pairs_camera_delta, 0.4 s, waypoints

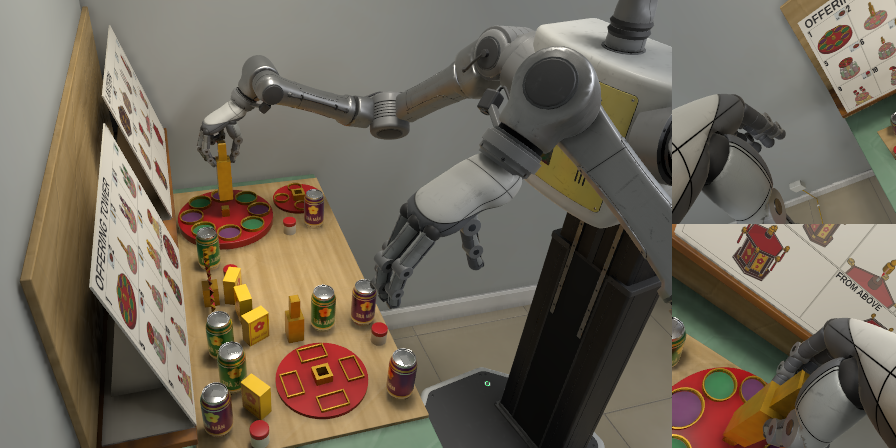R -285 -163 1473, -3 82 58, -96 13 -23, 29, tips 15 27 134, 26 71 135, 7 72 135, -11 47 60. L 107 52 674, -4 81 59, 90 -23 37, 104, tips 9 10 133, 25 -112 135, 7 -113 135, -11 -113 131. Base. Camera 948, 4 -81 -59

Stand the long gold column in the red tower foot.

R: position x=-6 y=+20 z=+23 rotation rx=+0.5 ry=+0.2 rz=+0.6 grip=-15 thumb thumb_x=+2 thumb_y=+20 thumb_z=-5 index index_x=-1 index_y=-11 index_z=-3 middle middle_x=+0 middle_y=-10 middle_z=-4 ring ring_x=+0 ring_y=-1 ring_z=+1 | L: position x=+0 y=+0 z=+0 rotation rx=+0.0 ry=+0.0 rz=+0.0 | base forward=+0 left=+0 turn_left=+0.0
